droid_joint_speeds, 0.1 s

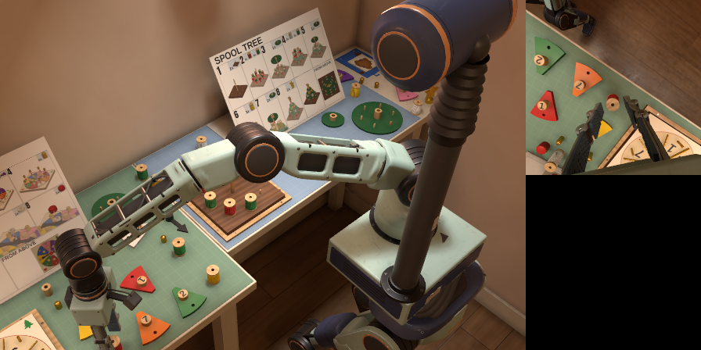R joints -61 64 23 50 -22 70 29, 262 626 63, 0 -1 -100, -76 64 -1, 46. Torso joints 333. Base. Camera -401 780 1125, 54 -46 -70, -65 -76 0

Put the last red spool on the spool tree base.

[0.00, 0.05, -0.02, 0.03, -0.01, -0.08, 0.01, 0.66, 0.000, 0.000, 0.000, 0.00]
